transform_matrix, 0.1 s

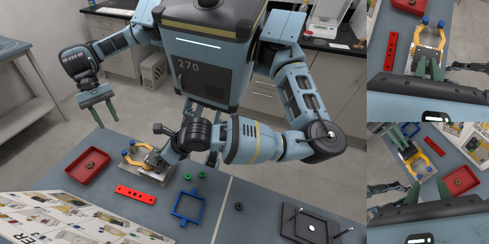R 458 -176 157, 21 57 -79, 94 -34 0, 42. L 449 21 86, 5 -63 -78, -100 -8 -1, 13. Base. Camera 750 276 618, -63 -34 -70, -48 88 1
right matrix: 0.271 0.939 0.211 0.458 0.745 -0.343 0.571 -0.176 0.609 0.002 -0.793 0.157; gripper: 0.042
left matrix: 0.057 -0.997 0.055 0.449 -0.776 -0.079 -0.626 0.021 0.629 -0.007 -0.778 0.086; gripper: 0.013
base: 0.000 0.000 0.000

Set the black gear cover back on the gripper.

left matrix: 0.057 -0.997 0.055 0.450 -0.775 -0.079 -0.627 0.022 0.629 -0.007 -0.777 0.084; gripper: 0.000
